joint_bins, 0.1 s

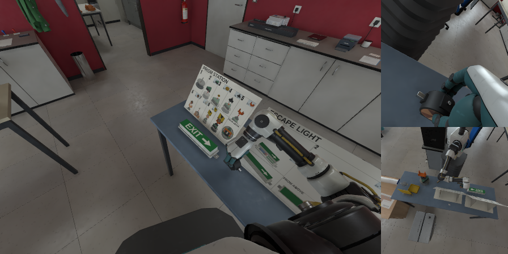R joints -2 53 117 91 -96 -74, 311 -306 91, 1 -1 -100, -22 98 -1, 28, tips 15 25 124, 23 68 125, 6 67 125, -10 41 57, -22 41 52. Torso joints 433. Base. Camera 67 -29 674, 64 -20 -75, -30 -96 0

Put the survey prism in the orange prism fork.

128 128 128 128 128 128 34 128 128 128 128 128 128 128 128 128 128 129 127 128 128 128 128 128 128 128
